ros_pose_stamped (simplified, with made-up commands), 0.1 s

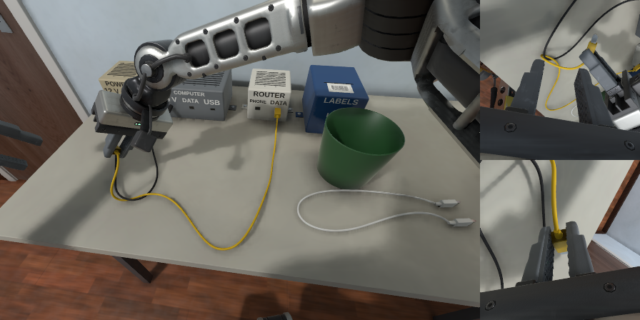R 454 176 886, 5 63 -77, -38 73 57, 15. L 408 278 946, 23 -53 -81, 55 -62 56, 34. Base. Head -9 47. Camera 118 -12 1187, 67 -11 -74, -16 -99 0
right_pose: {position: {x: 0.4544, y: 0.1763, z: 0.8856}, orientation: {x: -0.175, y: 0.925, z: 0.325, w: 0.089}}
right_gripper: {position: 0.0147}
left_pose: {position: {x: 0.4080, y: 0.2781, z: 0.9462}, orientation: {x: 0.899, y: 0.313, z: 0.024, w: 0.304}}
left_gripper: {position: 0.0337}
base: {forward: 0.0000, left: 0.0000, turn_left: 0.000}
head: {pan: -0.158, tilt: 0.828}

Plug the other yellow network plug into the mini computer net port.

right_pose: {position: {x: 0.4857, y: 0.1456, z: 0.8752}, orientation: {x: -0.076, y: 0.972, z: 0.190, w: 0.119}}
right_gripper: {position: 0.0000}
left_pose: {position: {x: 0.3940, y: 0.2913, z: 0.9550}, orientation: {x: 0.936, y: 0.326, z: 0.010, w: 0.133}}
left_gripper: {position: 0.0387}
head: {pan: -0.157, tilt: 0.826}
